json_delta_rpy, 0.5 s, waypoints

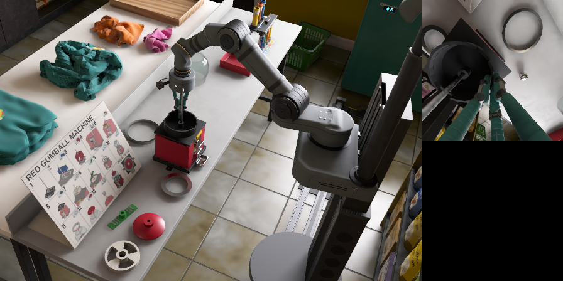R 633 -122 169, 0 1 -100, 98 -18 0, 9. Base. Camera 240 1260 1362, 13 -72 -68, -96 -25 8

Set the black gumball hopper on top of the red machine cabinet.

{"arm": {"position": {"x": -0.3, "y": -0.1, "z": -7.3}, "rotation": {"roll": 0.1, "pitch": 0.1, "yaw": -0.4}, "grip": 0.00}, "base": {"forward": 0.0, "left": -0.5, "turn_left": 0.0}}
